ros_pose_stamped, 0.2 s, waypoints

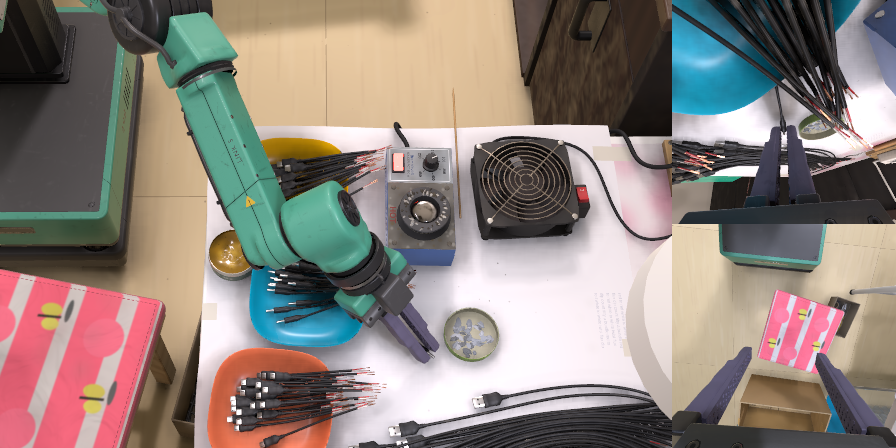R 420 73 123, 0 0 -100, 0 100 0, 80. L 556 668 25, 34 52 -78, -76 65 10, 7. Camera 925 549 1100, -44 1 -90, 1 100 1
right_pose: {position: {x: 0.4204, y: 0.0727, z: 0.1234}, orientation: {x: 0.000, y: -1.000, z: 0.001, w: 0.001}}
right_gripper: {position: 0.0800}
left_pose: {position: {x: 0.5561, y: 0.6684, z: 0.0252}, orientation: {x: -0.381, y: 0.865, z: 0.177, w: 0.276}}
left_gripper: {position: 0.0066}

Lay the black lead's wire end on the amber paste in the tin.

right_pose: {position: {x: 0.4204, y: 0.0725, z: 0.1235}, orientation: {x: 0.000, y: -1.000, z: 0.000, w: 0.001}}
left_pose: {position: {x: 0.5767, y: 0.6757, z: 0.0407}, orientation: {x: -0.370, y: 0.844, z: 0.201, w: 0.330}}
left_gripper: {position: 0.0074}
